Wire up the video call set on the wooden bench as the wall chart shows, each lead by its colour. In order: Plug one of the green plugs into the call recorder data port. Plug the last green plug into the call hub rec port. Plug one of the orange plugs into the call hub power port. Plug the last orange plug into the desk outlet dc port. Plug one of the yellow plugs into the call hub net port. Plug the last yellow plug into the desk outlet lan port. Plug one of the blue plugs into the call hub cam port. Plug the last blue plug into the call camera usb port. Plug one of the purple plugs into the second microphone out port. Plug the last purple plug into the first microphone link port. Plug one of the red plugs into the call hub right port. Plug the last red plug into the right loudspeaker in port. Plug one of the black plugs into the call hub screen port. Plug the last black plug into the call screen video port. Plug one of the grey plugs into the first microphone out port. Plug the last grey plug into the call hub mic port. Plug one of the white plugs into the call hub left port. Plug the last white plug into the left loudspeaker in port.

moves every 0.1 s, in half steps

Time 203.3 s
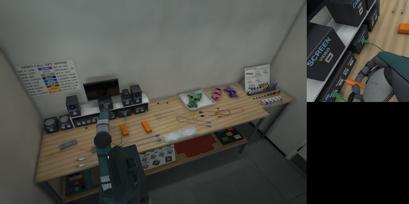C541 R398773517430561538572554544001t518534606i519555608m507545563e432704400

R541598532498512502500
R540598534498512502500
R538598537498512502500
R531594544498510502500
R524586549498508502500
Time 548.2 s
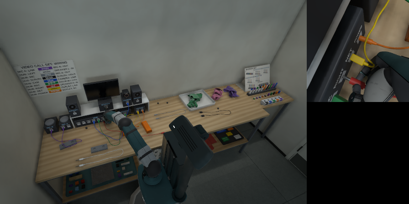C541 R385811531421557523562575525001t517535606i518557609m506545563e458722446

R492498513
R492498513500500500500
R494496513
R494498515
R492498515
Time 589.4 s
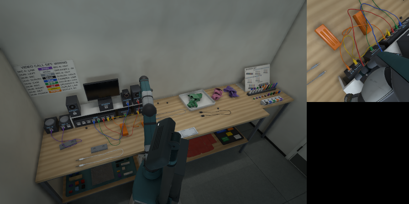C541 R494743552550571549427565481022t515521624i515572625m506543574e498689447

Rt500501500i500499500 B500500507
Rt501509499i501491499m500500499 B500500520
R498498500t500498501i500502501m500500501 B500500534
B500500546
R498500500i499505500 B500500556
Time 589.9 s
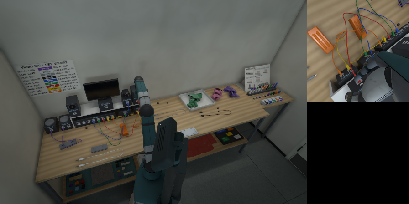C541 R482743550547571553428565476016t516525624i516568625m506543574e493689445

B500500566
R498500498 B500500572
B500500577
B500500578
B500500577
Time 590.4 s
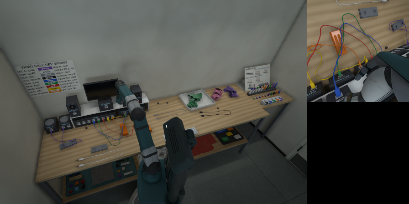C541 R438743532530571564438565457021t515522625i515572625m506543575e480689435

B500500573
B500500568
B500500560
B500500550
B500500538
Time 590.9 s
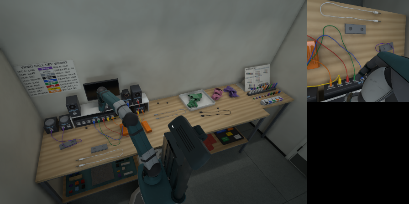C541 R407743509514571569450565443021t515522625i515572625m506543575e470689425

R502500502 B500500526
B500500512
R502500502 B493500502
B479500499
B464500499
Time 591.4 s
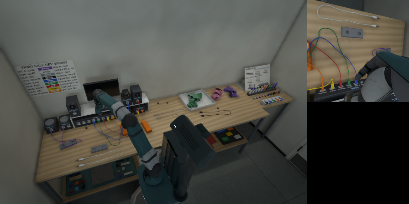C541 R404744505511571570453566441021t515522625i515572625m506543575e472689424

B452500500
B446500500
B447500500
B455500500
B467500500
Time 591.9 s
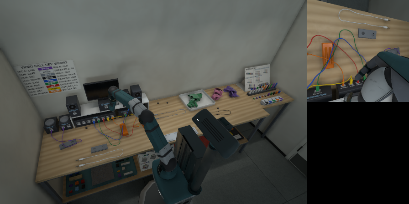C541 R428743514511571570453565441021t515522625i515572625m506543575e496689433

B484500500
B496500496
B501500489
B501500480
R505498503 B500500470
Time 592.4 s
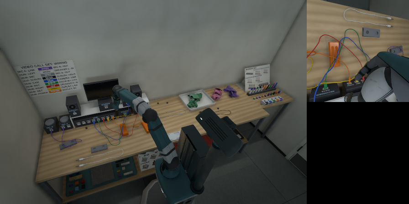C541 R435744518512571570452566442021t515522625i515572625m506543575e501689436

B500500461
B500500453
R500500502 B500500446
B500500438
B500500433
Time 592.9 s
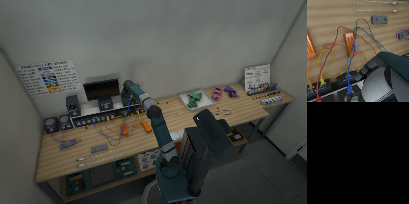C541 R457743536524571567443566451021t515522625i515572625m506543575e508689444

R502502500 B500500427
B500500423
R502500500500502500500 B500500420
B500500418
B500500416
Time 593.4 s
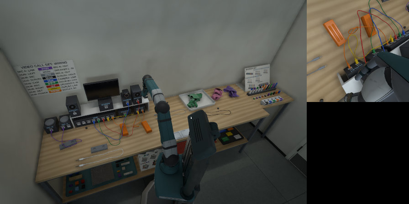C541 R503744558543571556430565471021t515522625i515572625m506543575e522689455

B500500416
B500500417
B500500420
B500500422
B500500426
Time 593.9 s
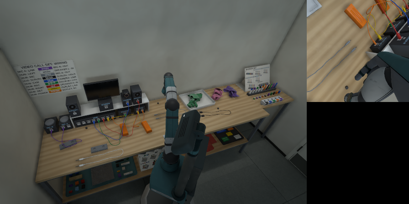C541 R552744566558571540425565493021t515522625i515572625m506543575e539689461

B500500431
B500500437
B500500444
R498498500 B500500452
B500500460
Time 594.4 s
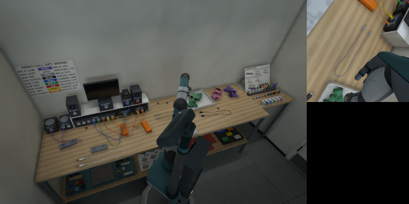C541 R588743562565571527425565510021t515522625i515572625m506543575e553689462

B500500468
B500500477
R500500500 B500500486
R496500501500498500500
hold
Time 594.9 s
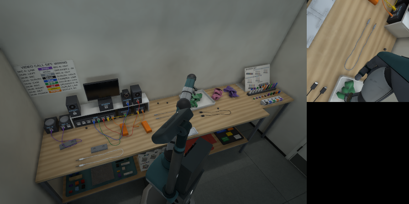C541 R600743558567571522426565516021t515522625i515572625m506543575e558689462

R500500500
hold
hold
hold
R517526504510516500500
R535552507521532503500
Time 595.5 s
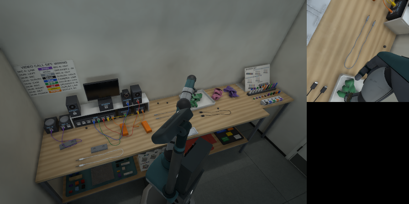C541 R601745559568570521427565520021t515522625i515572625m506543575e558689462

R548572509527544504500
R554580510533548505500
R556586510535552507500
R558586509538550508500
R558586511540550510500
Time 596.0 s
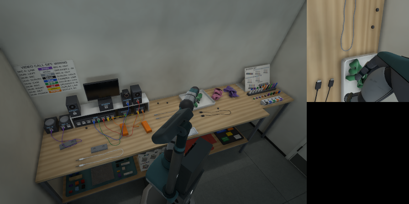C541 R616766561570570511442548566021t515522625i515572625m506543575e563690461

R558586509540548512500
R556588510540546512500
R556588508540542512500
R555588506540540512500
R551586504538534512500
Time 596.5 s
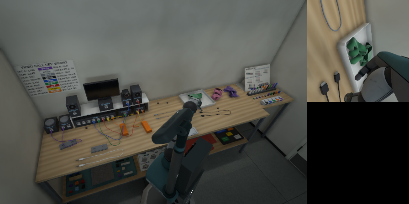C541 R631789563565575509472513595021t515522625i515572625m506543575e571698466

R533574505526522508500
R516558502515510504500
R504530501506504501500
hold
R500500500
hold
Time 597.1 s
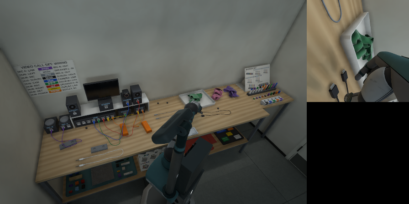C541 R635802564563577511483500598021t515522625i515572625m506543575e575705470

R502504500
R516518502500502500500
R531534503500504500500
R537544504500504500500
R535544503500504498500
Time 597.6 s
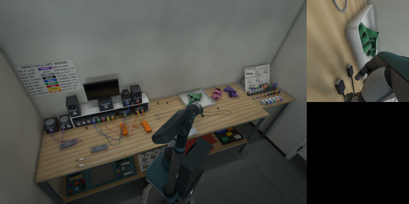C541 R642809565563577509485500599021t515522625i515572625m506543575e578710473

R523536503
R510530502
R504526501
R502524498
R500514498
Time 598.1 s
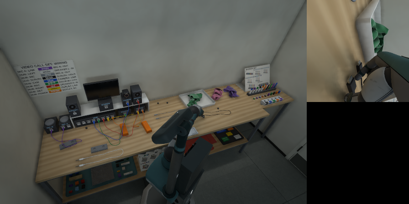C541 R644816565564576509486500599021t515522625i515572625m506543575e581717475

hold
hold
Rt501507499i500496500
hold
Rt501507500
Ri500496500
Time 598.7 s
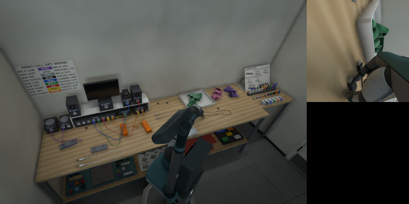C541 R644816565564576509486500599014t515528624i515569625m506543575e581717475

Rt500503500i500496500
Rt501504500i500495500
Rt501505500i500495500
Ri501495500
Rt501505500i501494500
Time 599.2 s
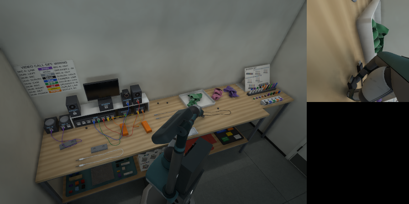C541 R644816565564576509486500599008t514531625i515565626m506543575e581717475

Rt501504499i501495499m500500499
Rt501509497i501490497m500500497
Rt502515495i503485495
Rt502516495i503484495m500500497
R500502500t502517495i503484495m500500497
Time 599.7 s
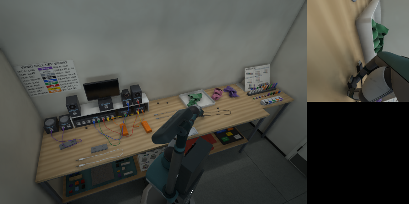C541 R644816565564576509486500599006t515533624i516563626m506543571e581717475

Rt502516495m500500497
Rm500500497
Rm500500497
hold
Rm500500497
hold
Rm500500497
R500500500
R500482500
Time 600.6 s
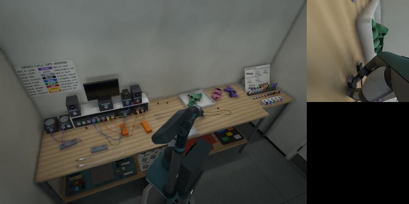C541 R644816565564576509486500599005t515533624i516563626m506544564e581717475

R500462500m500501499
R500452500t502511497i501488497
R500456500t501507498i500492498m500501499
R500474500m500501500
R500490500
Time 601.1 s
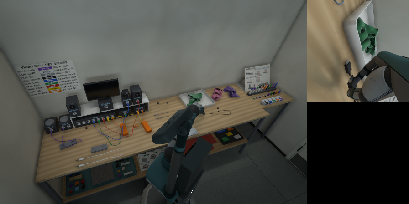C541 R644807565564576509486500599007t515532624i515564626m506545563e580711473

Rm500500501
hold
hold
R473488482500508514500
R446476466498516529500
R428466452497522535500t501509497i501490497
